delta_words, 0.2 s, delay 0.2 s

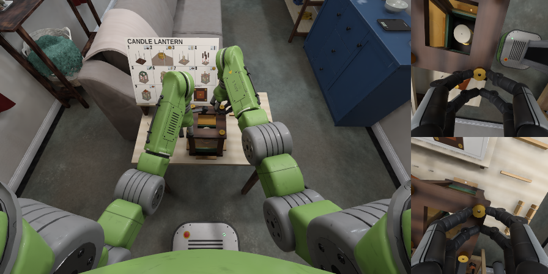R 79 637 508, 0 100 0, 96 0 28, 19, tips 18 -18 146, 18 17 146, -18 7 142, -18 -6 142. L -80 636 395, 0 100 0, 16 0 -99, 19, tips 19 17 146, 18 -18 146, -18 -6 142, -18 7 142. Base. Camera 1649, 0 87 50, 100 0 0

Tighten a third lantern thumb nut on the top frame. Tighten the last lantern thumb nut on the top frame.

R left 12 up 1 away 1 cw 38 close 15t500513496i500483494m500496498r500504498 L right 3 away 11 cw 38 close 15t499488496i500516494m500505499r500495499 B500500500
